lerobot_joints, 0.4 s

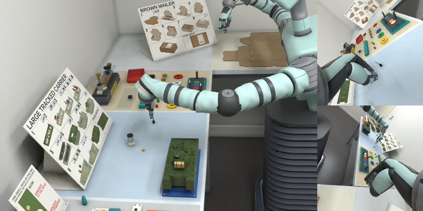R joints 7 85 40 118 149 -104 10, 390 -350 203, 0 0 -100, 53 85 0, 0, tips 18 37 68, 15 40 104, 5 36 62. L joints 86 53 -54 56 134 -87 -29, 675 223 84, 0 0 -100, -33 94 0, 2, tips 13 -29 104, 13 -49 105, 6 -37 56. Torso joints 145. Base. Camera 374 1511 919, 17 -84 -52, -98 -15 -9
{"right_j1.pos": 7.3, "right_j2.pos": 84.9, "right_j3.pos": 39.5, "right_j4.pos": 118.4, "right_j5.pos": 149.3, "right_j6.pos": -104.4, "right_j7.pos": 9.8, "right_grip.pos": 0, "right_thumb_x.pos": 17.8, "right_thumb_y.pos": 37.0, "right_thumb_z.pos": 67.5, "right_index_x.pos": 14.9, "right_index_y.pos": 39.5, "right_index_z.pos": 104.3, "right_middle_x.pos": 5.1, "right_middle_y.pos": 36.2, "right_middle_z.pos": 62.0, "left_j1.pos": 86.2, "left_j2.pos": 53.2, "left_j3.pos": -53.9, "left_j4.pos": 55.7, "left_j5.pos": 133.9, "left_j6.pos": -86.9, "left_j7.pos": -28.8, "left_grip.pos": 2, "left_thumb_x.pos": 13.1, "left_thumb_y.pos": -28.9, "left_thumb_z.pos": 104.3, "left_index_x.pos": 13.4, "left_index_y.pos": -49.2, "left_index_z.pos": 105.3, "left_middle_x.pos": 5.5, "left_middle_y.pos": -36.9, "left_middle_z.pos": 56.1, "t1.pos": 145.0, "forward.pos": 0.0, "left.pos": 0.0, "turn_left.pos": 0.0}

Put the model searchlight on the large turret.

{"right_j1.pos": 7.4, "right_j2.pos": 84.9, "right_j3.pos": 39.3, "right_j4.pos": 118.4, "right_j5.pos": 149.1, "right_j6.pos": -104.3, "right_j7.pos": 9.7, "right_grip.pos": 0, "right_thumb_x.pos": 17.3, "right_thumb_y.pos": 37.3, "right_thumb_z.pos": 67.4, "right_index_x.pos": 14.9, "right_index_y.pos": 39.4, "right_index_z.pos": 105.0, "right_middle_x.pos": 5.2, "right_middle_y.pos": 36.2, "right_middle_z.pos": 61.9, "left_j1.pos": 92.0, "left_j2.pos": 54.7, "left_j3.pos": -55.7, "left_j4.pos": 54.6, "left_j5.pos": 138.4, "left_j6.pos": -91.8, "left_j7.pos": -24.9, "left_grip.pos": 0, "left_thumb_x.pos": 13.8, "left_thumb_y.pos": -35.6, "left_thumb_z.pos": 102.5, "left_index_x.pos": 14.2, "left_index_y.pos": -42.7, "left_index_z.pos": 103.4, "left_middle_x.pos": 5.5, "left_middle_y.pos": -36.9, "left_middle_z.pos": 55.9, "t1.pos": 145.4, "forward.pos": 0.0, "left.pos": 0.1, "turn_left.pos": 0.0}
